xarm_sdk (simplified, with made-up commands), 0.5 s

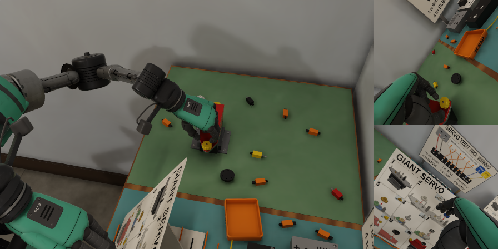R 486 -104 1053, 0 0 -100, 100 0 0, 96, tips 15 -12 123, 21 106 124, 4 106 125, -13 107 122, -28 104 102. L 613 312 886, 11 25 -96, -99 11 -9, 12, tips 15 -27 124, 15 -66 125, 6 -43 74, -10 -40 66, -21 -39 60. Base. Camera 727 -358 1645, -16 67 -72, 98 22 -1
right.set_servo_cartesian([485.9, -104.0, 1053.1, -180.0, 0.0, 90.0])
right.set_gripper_position(850)
right.move_thumb(14.9, -12.0, 123.1)
right.move_index(21.1, 105.6, 124.2)
right.move_middle(3.9, 106.3, 125.3)
right.move_ring(-12.5, 106.7, 121.6)
right.move_little(-28.2, 104.3, 102.2)
left.set_servo_cartesian([612.7, 311.6, 886.2, -174.8, 15.1, -95.2])
left.set_gripper_position(107)
left.move_thumb(14.8, -27.4, 123.9)
left.move_index(15.4, -65.6, 125.0)
left.move_middle(6.0, -43.5, 74.3)
left.move_ring(-9.9, -40.0, 65.9)
left.move_little(-21.3, -38.9, 59.7)
base.move(0.0, 0.0, 0.0)

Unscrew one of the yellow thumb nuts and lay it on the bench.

right.set_servo_cartesian([486.1, -104.0, 1052.9, -180.0, 0.0, 90.0])
left.set_servo_cartesian([611.9, 309.9, 877.5, -174.8, 15.1, -95.2])
left.set_gripper_position(115)
left.move_thumb(14.9, -26.8, 124.0)
left.move_index(15.0, -66.4, 125.1)
left.move_middle(6.2, -43.4, 73.6)
left.move_ring(-9.9, -40.0, 66.0)
left.move_little(-21.3, -38.9, 59.2)
